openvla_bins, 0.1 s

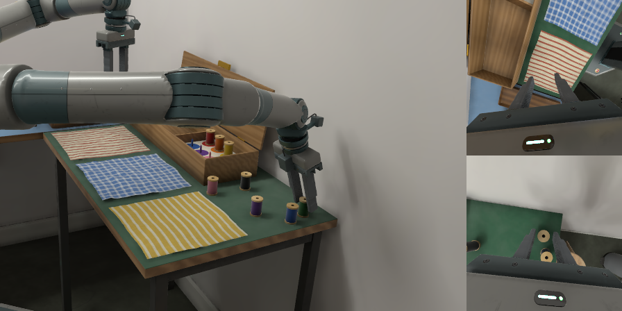R 183 117 1318, 22 83 52, 52 35 -78, 46. L -373 -233 1654, -8 92 37, -47 29 -83, 54. Base. Camera 1382, 8 -93 -37

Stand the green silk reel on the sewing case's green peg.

128 128 128 128 128 128 85 128 128 128 128 128 128 108 128 128 128
